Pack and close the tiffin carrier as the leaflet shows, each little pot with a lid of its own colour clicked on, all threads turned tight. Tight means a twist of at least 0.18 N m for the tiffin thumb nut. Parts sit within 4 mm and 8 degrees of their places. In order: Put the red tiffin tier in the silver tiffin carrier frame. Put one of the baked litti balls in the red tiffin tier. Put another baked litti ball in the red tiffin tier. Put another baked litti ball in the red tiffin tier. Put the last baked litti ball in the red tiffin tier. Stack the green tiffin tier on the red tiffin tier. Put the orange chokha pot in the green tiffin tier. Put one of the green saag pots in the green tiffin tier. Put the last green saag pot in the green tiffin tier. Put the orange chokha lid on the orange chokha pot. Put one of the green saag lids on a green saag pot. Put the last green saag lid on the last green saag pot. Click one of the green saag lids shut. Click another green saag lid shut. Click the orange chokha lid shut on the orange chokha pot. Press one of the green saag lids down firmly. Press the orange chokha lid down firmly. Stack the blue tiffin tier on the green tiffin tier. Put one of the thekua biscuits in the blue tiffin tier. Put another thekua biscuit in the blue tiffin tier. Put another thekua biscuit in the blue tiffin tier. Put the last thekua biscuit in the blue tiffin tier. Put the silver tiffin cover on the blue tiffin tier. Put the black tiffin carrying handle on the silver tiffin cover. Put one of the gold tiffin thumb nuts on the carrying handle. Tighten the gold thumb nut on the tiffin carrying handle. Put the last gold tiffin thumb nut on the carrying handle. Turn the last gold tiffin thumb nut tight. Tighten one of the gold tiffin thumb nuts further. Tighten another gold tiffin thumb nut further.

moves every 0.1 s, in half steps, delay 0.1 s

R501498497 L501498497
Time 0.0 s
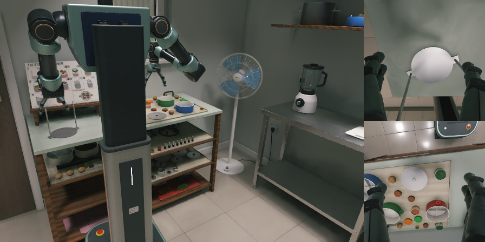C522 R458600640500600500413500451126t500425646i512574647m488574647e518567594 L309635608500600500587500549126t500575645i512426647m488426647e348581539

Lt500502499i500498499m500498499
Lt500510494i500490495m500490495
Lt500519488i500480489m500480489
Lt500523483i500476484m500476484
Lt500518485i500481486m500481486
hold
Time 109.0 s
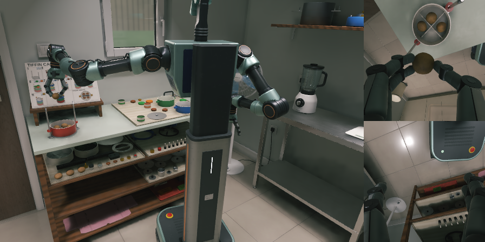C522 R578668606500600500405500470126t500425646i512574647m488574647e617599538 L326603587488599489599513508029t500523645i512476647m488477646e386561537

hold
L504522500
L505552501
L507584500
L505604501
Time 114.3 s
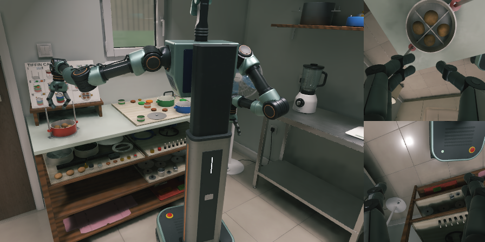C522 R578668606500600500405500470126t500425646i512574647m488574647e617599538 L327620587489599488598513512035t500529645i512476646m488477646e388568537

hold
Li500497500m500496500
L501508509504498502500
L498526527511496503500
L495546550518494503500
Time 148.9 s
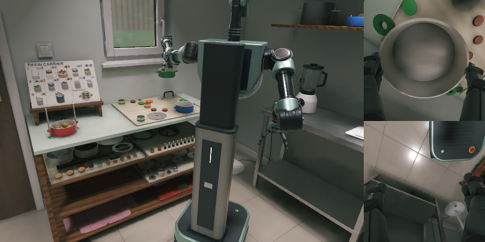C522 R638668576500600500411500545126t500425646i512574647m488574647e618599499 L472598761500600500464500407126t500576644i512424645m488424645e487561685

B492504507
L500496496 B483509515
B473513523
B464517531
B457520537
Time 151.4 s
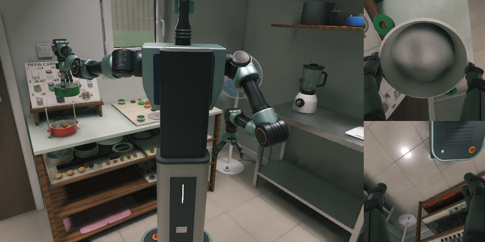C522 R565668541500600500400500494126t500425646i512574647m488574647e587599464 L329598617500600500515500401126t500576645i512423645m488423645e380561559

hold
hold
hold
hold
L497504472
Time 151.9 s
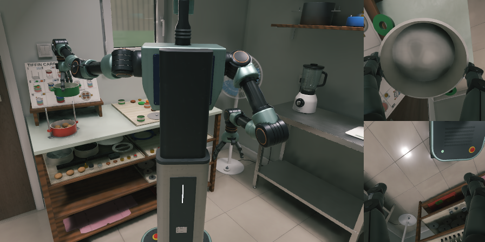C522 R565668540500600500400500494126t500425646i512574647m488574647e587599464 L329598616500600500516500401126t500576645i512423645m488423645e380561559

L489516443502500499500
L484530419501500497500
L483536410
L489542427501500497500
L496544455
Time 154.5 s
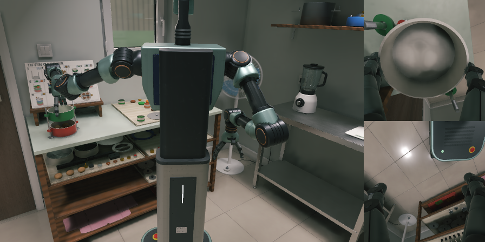C522 R565668540500600500400500494126t500425646i512574647m488574647e587599464 L325631595502600500516500401126t500576645i512423645m488423645e371577532

L503540498
L502522496
L502510499
L502502499
hold
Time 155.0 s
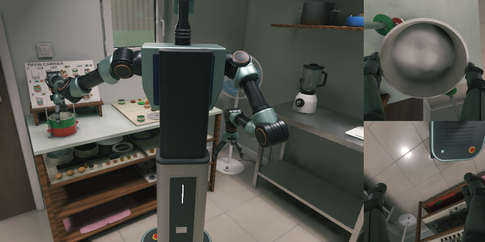C522 R565668540500600500400500494126t500425646i512574647m488574647e587599464 L325640595502600500516500401126t500576645i512423645m488423645e373581533

hold
L503496498t500485505i500509504m500510504
Lt500499500i500501500m500501500
Lt500501499i500499499m500499499
Lt500503499i500498499m500498499
Lt500503499i500497498m500497498
Lt500508496i500494496m500493496
Lt500506496i500496497m500495496
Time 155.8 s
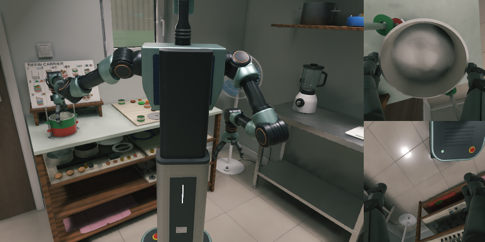C522 R565668540500600500400500494126t500425646i512574647m488574647e587599464 L325640595502600500516500401126t500579643i512420644m488420643e373581533

Lt500503498m500498499
Li500500499
Li500501500m500501501
L501490497
L501478497
L502464499
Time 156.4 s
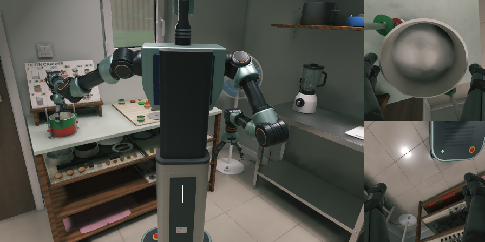C522 R565668540500600500400500494126t500425646i512574647m488574647e587599464 L325639595502600500516500401126t500584640i512417641m488416641e373581533

L503456498
L503462498
L502478499
L502492499
hold
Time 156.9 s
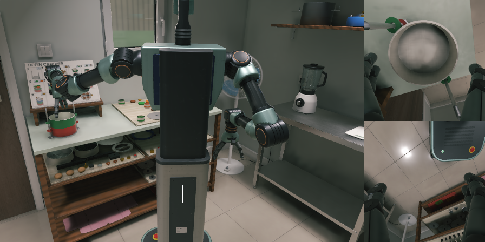C522 R565668540500600500400500494126t500425646i512574647m488574647e587599464 L325631595502600500516500401126t500584640i512417641m488417641e371578532

hold
L508484502504482495500t500492505i500505504m500508505
L513466506508462490500t500487506i500509506m500513506
L516450511510442485500t500488504i500510505m500513504
L520442514511432479500t500491502i500513503m500512502
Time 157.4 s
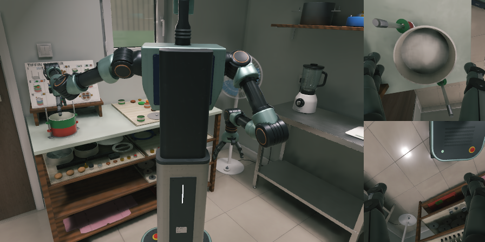C522 R565668540500600500400500494126t500425646i512574647m488574647e587599464 L327625597508600506541502409126t500573645i512424646m488427646e370575530

L519450512509440480500t500496500i500512501m500513500
L514464508505458485500i500512500m500512500
L507480503502478492500t500498500i500511500m500512500
L504490500t500491500i500511500m500512500
Lt500490500i500512500m500512500
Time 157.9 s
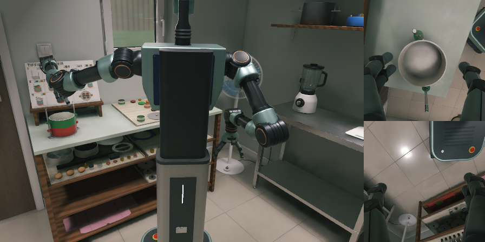C522 R565668540500600500400500494126t500425646i512574647m488574647e587599464 L330617600515598514569500428105t500566646i512443647m488446647e368572528

L502498499t500490500i500512500m500512500
Lt500491500i500512500m500505500
Lt500491500i500505500m500505500
Lt500491500i500504500
Lt500490500i500502500
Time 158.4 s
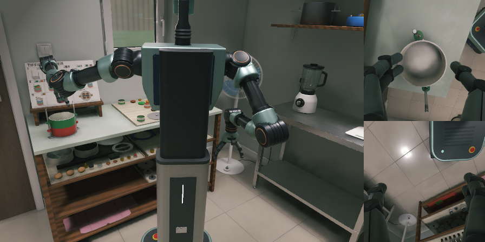C522 R565668540500600500400500494126t500425646i512574647m488574647e587599464 L330618600515598514569500427078t500551646i512456647m488457647e368572528

Lt500498500i500504500m500504500 B503499496
Lt500486499i500514499m500513499 B510496485
Lt500497499i500501500m500499500 B519491471
Lt500499499i500499500m500499500 B529486458
Lt500503500i500493500m500493500 B537483447
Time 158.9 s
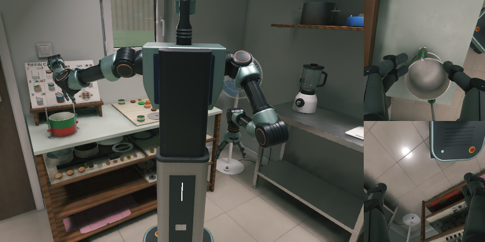C522 R570668541500600501400500500126t500425646i512574647m488574647e587599465 L339617615517598514564500423061t500541645i512463647m488463646e371572538

Lt500501500i500496500 B542480437
B545477430
B547476428
B548476428
B544478433
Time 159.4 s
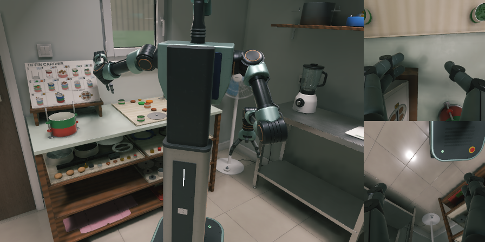C522 R594668548500600500404500527126t500425646i512574647m488574647e589599469 L392618682519598508541500409068t500543645i512458647m488458646e404572602

B540480438
B534484448
B526488460
B518492472
B508497488
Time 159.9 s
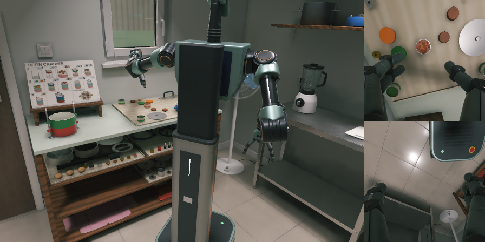C522 R609669548500600500410500544126t500425646i512574647m488574647e590599471 L434618715520598504524499403068t500543645i512458647m488458646e429572632

hold
hold
hold
hold
hold
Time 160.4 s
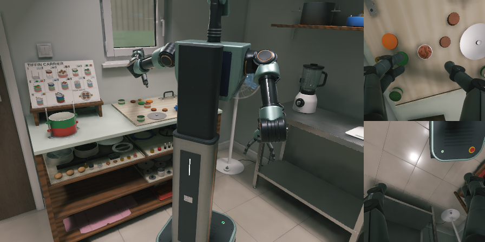C522 R609668547500600500411500545126t500425646i512574647m488574647e590599471 L435617716520598505523500403068t500543645i512458647m488458646e433572636

hold
hold
hold
hold
L501524495
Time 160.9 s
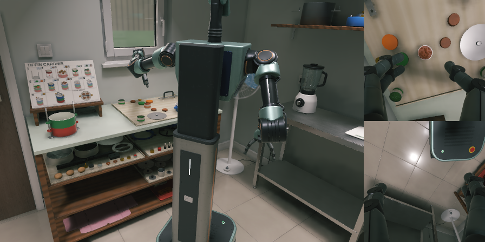C522 R610668547500600500410500545126t500425646i512574647m488574647e590599471 L436618717520598505523500403068t500543645i512458647m488458646e433572636

L502556492
L502588492
L500608493
L500616493
L500608496
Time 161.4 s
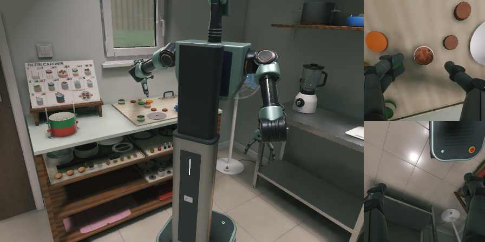C522 R610668547500600500411500545126t500425646i512574647m488574647e590599471 L436639715521598504523499403068t500543645i512458647m488458646e435578634

L501584497
L503554498
L503526498
hold
hold
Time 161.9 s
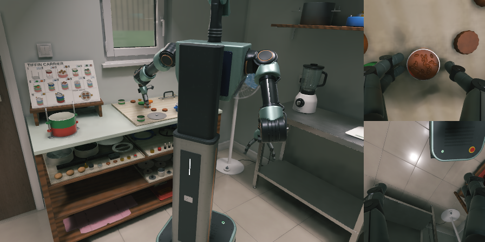C522 R610668548500600500410500545126t500425646i512574647m488574647e590599471 L436657715521598504523499403068t500543645i512458647m488458646e442585636

hold
Lt500491500i500508500m500509500
Lt500488500i500512500m500512500
Lt500496500i500503500m500503500
Lt500494499i500505499m500505499
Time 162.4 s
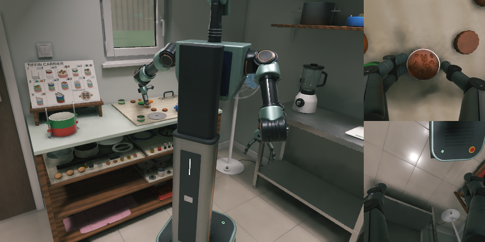C522 R610668547500600500410500545126t500425646i512574647m488574647e590599471 L436656715520598504523500403052t500535645i512466647m488466646e442585636

Lt500497500i500504500m500503500
Lt500494500i500505500m500504500
Lt500487497i500510498m500509499
Lt500479494i500516496m500515497
L499486498i500517496m500516497
L499468498t500479494i500518496m500517496
L496442498
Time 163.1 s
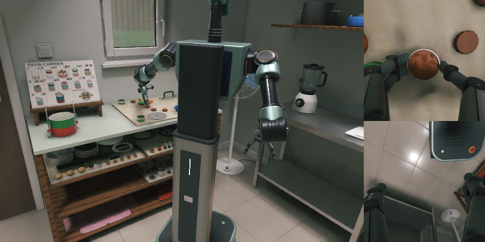C522 R610668548500600500410500545126t500425646i512574647m488574647e590599471 L436655715520598504523500403046t500531645i512468646m488469646e441584636

L491418496500504500500t500480495i500516497m500515497
L485400495500508500500t500481495
L482390494500510500500m500514497
L482388494500510500500t500482495i500515497
L481386495500510500500t500483496
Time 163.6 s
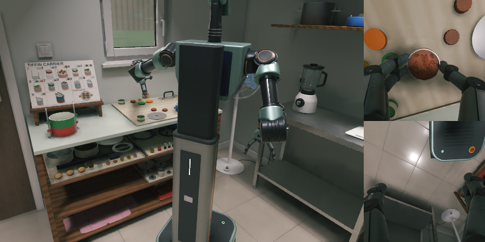C522 R610668547500600500410500545126t500425646i512574647m488574647e590599471 L433634715520598504518500402046t500531645i512468647m488469646e434577634

L480392494499508498500i500514497m500513497
L481396495499508498500t500484496
L485412495500508500500
L490434495500506500500
L494460494500504500500
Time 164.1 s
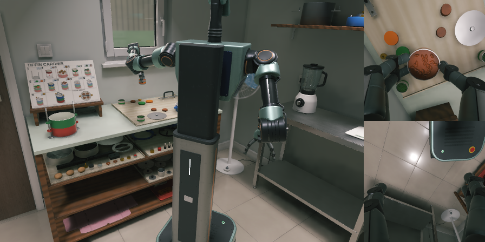C522 R610668548500600500410500545126t500425646i512574647m488574647e590599471 L428607714521598502510500401046t500532645i512468647m488469646e431566637

L498482497i500513497m500512497
hold
hold
hold
hold
hold
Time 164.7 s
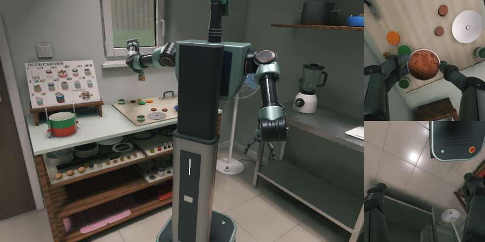C522 R610668548500600500410500545126t500425646i512574647m488574647e590599471 L427602714521598502509500400046t500532645i512468647m488469646e431564638

L503496498
hold
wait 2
B498501503
B492502513
B483505528
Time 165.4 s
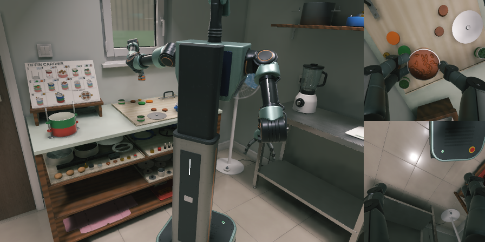C522 R610668548500600500410500544126t500425646i512574647m488574647e590599471 L426602714521598502509500400046t500532645i512468647m488469646e431564637

B475507541
B468509553
B462509563
B457510569
L504496495 B456511571
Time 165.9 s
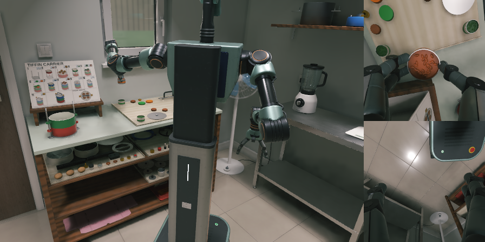C522 R598668549500600500404500529126t500425646i512574647m488574647e592598470 L389602682520598505525500403046t500532645i512468647m488469646e406564607

B457511571
B459509569
B463508562
B468508554
B474507543
